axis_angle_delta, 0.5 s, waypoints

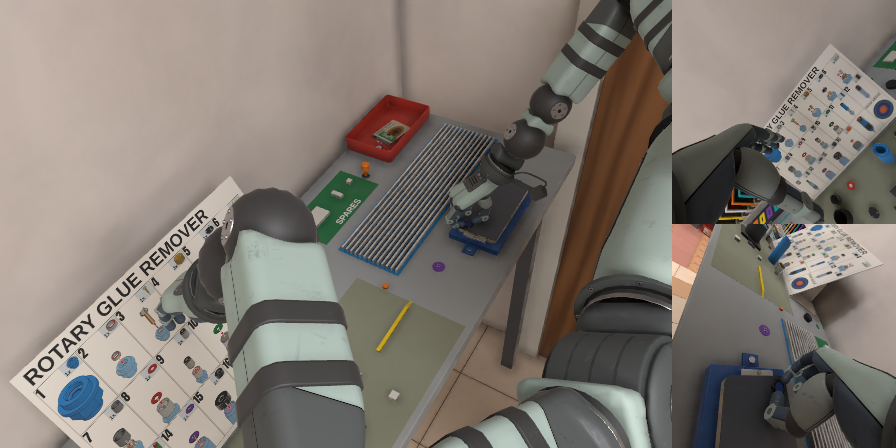R 399 -254 21, 2 0 -100, 72 70 1, 6, tips 14 25 89, 15 51 91, 5 37 55, -8 35 49. L 466 293 331, 0 0 -100, -100 0 0, 81, tips 13 10 103, 18 -89 104, 3 -89 105, -11 -90 102. Base. Camera 90 514 879, 45 -54 -71, -83 -54 -11

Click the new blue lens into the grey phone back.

right position: -0.1 -0.1 0.0; rotation: -0.35 0.93 0.14 0.5; gripper: 0.6; thumb: 0.0 0.0 0.1; middle: 0.0 0.0 0.0; ring: 0.0 0.0 0.1
left position: 0.2 0.0 -0.1
base: 0.0 0.0 0.0
